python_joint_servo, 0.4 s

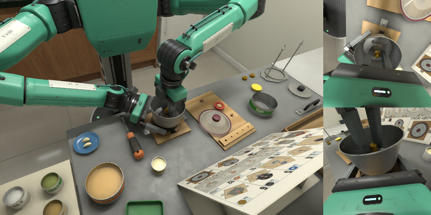R joints 91 38 -120 123 -25 -38 -68, 559 1 38, 63 73 -26, 76 -65 -1, 110. L joints 106 17 -105 96 105 -79 -9, 558 3 88, 0 0 -100, 100 10 0, 27. Torso joints 540. Base. Camera 906 -230 550, -58 35 -74, 46 89 6
right.servo_j([1.589, 0.665, -2.101, 2.147, -0.432, -0.666, -1.184])
right.gripper.move(0.110)
left.servo_j([1.856, 0.304, -1.827, 1.679, 1.827, -1.378, -0.156])
left.gripper.move(0.027)
torso.move(0.540)
base.move(0.000, 0.000, 0.000)

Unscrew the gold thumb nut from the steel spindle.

right.servo_j([1.587, 0.666, -2.101, 2.147, -0.434, -0.667, -1.184])
left.servo_j([1.887, 0.302, -1.819, 1.674, 1.858, -1.394, -0.165])
torso.move(0.541)
